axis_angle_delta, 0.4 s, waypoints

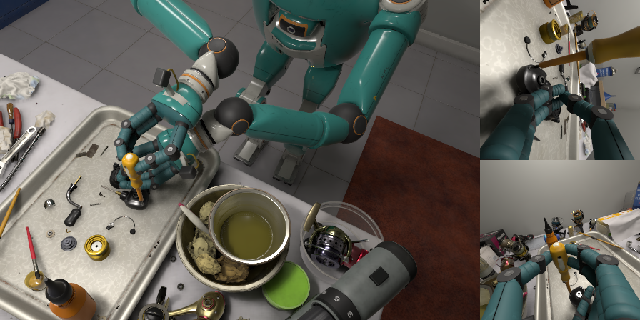R 788 -38 895, 97 -9 -24, -14 -98 -16, 17, tips 0 -18 145, 12 14 146, -12 17 146. L 775 -88 782, 73 -56 -39, 10 -47 88, 0, tips 0 7 144, 12 -1 145, -12 -1 146. Camera 1026 223 1375, -55 -20 -81, -46 88 9

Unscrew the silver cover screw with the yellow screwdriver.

right position: 0.2 -0.3 -0.3; rotation: 0.00 0.03 1.00 14.3; gripper: 0.2; thumb: 0.0 2.3 -1.1; index: 0.0 -1.7 -0.8; middle: 0.0 -2.0 -0.9
left position: 0.0 0.0 -0.4; rotation: -0.50 0.81 0.29 0.2; thumb: 0.0 -0.2 -0.1; index: 0.0 -0.2 0.1; middle: 0.0 0.0 0.0
